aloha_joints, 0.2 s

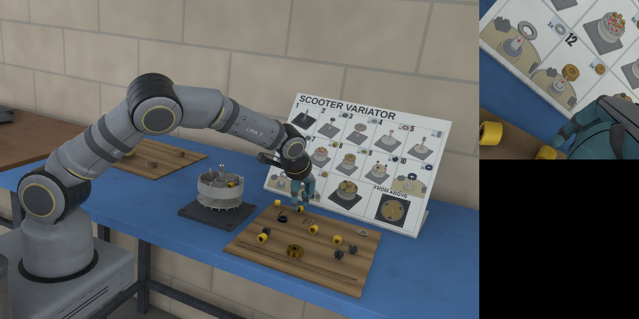R joints 73 39 38 81 -9 33 -25, 488 -360 26, 0 0 -100, 95 -30 0, 12, tips 13 22 105, 13 57 106, 5 37 62. Torso joints 444. Base. Camera -437 -614 456, 86 40 -32, 45 -89 9
[1.270, 0.685, 0.667, 1.416, -0.161, 0.572, -0.431, 0.15, 0.013, 0.022, 0.105, 0.013, 0.057, 0.106, 0.005, 0.037, 0.062, 0.444, 0.000, 0.000, 0.000]

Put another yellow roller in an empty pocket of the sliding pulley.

[1.270, 0.685, 0.668, 1.416, -0.161, 0.572, -0.431, 0.04, 0.013, 0.028, 0.105, 0.013, 0.051, 0.106, 0.005, 0.036, 0.062, 0.444, 0.000, 0.000, 0.000]
